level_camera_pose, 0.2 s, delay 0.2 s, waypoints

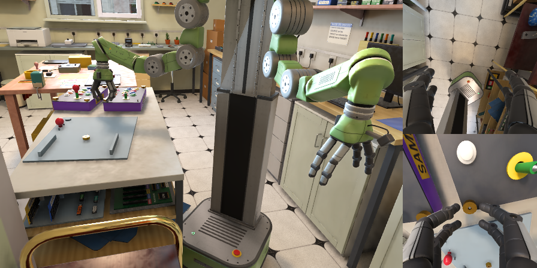R -479 421 1339, -1 99 -13, 99 0 -14, 34, tips 18 -25 147, 18 25 147, -18 25 146, -18 -25 146. L 365 355 588, 0 100 0, -93 0 -37, 126, tips 18 74 147, 18 -74 147, -18 -74 147, -18 74 147. Base. Camera 494, 1 41 91, 100 -3 0
R380605585499599487599500486034t500500500i500500500m500500500r500500500 L591589397500600500407500463126t500500500i500500500m500500500r500500500 B500500500

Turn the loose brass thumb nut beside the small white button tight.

R382605585502599487599500516013t500509500i500490500m500491500r500509500
